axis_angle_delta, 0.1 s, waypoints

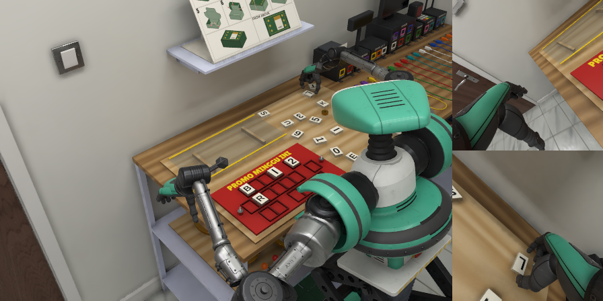R 719 -461 884, 1 1 -100, 99 12 1, 34, tips 15 13 124, 14 81 125, 6 43 74, -10 40 66, -22 39 60. L 419 414 981, -1 0 -100, -100 0 1, 96, tips 15 12 123, 21 -106 124, 4 -106 125, -13 -107 122, -28 -104 102. Base. Camera -387 874 1898, 62 -48 -62, -64 -77 -5

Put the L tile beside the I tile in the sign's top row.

right position: 0.1 0.2 -2.0; rotation: 0.03 0.07 1.00 0.6; gripper: 2.7; thumb: 0.0 0.5 0.0; index: 0.0 -0.5 0.0; middle: 0.0 0.1 -0.1; ring: 0.0 0.0 0.0; little: 0.1 0.1 -0.1
left position: 0.0 -0.1 0.0; rotation: -0.48 -0.55 0.68 0.5
base: 0.0 0.0 0.0
